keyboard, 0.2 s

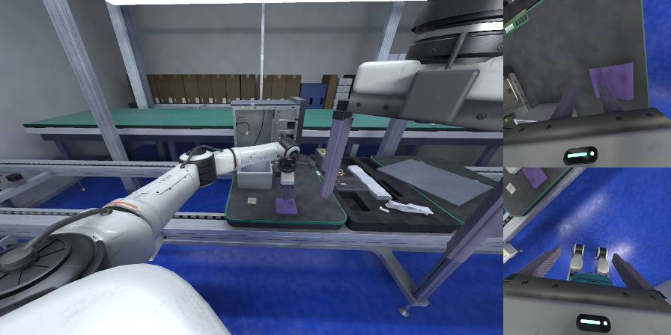R 166 153 164, 0 100 0, 68 0 -73, 128. L 155 457 613, 12 94 32, -12 34 -93, 50. Camera 502, 0 48 88, 100 0 0

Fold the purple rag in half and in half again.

L> a9 r15 s4 k2 e1 l2 x6
